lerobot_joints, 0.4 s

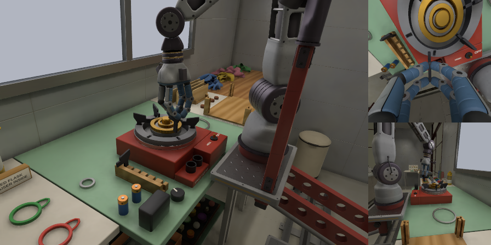R joints -38 -1 132 9 56 144, 529 220 199, -16 4 -99, -37 -93 3, 0, tips 19 -8 146, 18 9 147, -18 8 146, -18 -8 146. Torso joints 356. Base. Camera 182 788 486, 44 -79 -43, -85 -52 6
{"j1.pos": -38.0, "j2.pos": -1.2, "j3.pos": 131.8, "j4.pos": 8.9, "j5.pos": 55.8, "j6.pos": 144.3, "grip.pos": 0, "thumb_x.pos": 18.6, "thumb_y.pos": -7.5, "thumb_z.pos": 146.3, "index_x.pos": 18.4, "index_y.pos": 8.6, "index_z.pos": 146.7, "middle_x.pos": -18.4, "middle_y.pos": 8.2, "middle_z.pos": 146.4, "ring_x.pos": -18.4, "ring_y.pos": -7.8, "ring_z.pos": 146.1, "t1.pos": 356.4, "forward.pos": 0.0, "left.pos": 0.0, "turn_left.pos": 0.0}

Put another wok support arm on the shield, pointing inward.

{"j1.pos": -37.3, "j2.pos": -0.4, "j3.pos": 134.4, "j4.pos": 10.3, "j5.pos": 51.6, "j6.pos": 150.3, "grip.pos": 0, "thumb_x.pos": 18.5, "thumb_y.pos": 7.7, "thumb_z.pos": 138.3, "index_x.pos": 18.4, "index_y.pos": -15.9, "index_z.pos": 133.3, "middle_x.pos": -18.4, "middle_y.pos": -15.8, "middle_z.pos": 133.4, "ring_x.pos": -18.4, "ring_y.pos": 15.5, "ring_z.pos": 133.3, "t1.pos": 356.4, "forward.pos": 0.0, "left.pos": 0.1, "turn_left.pos": 0.0}
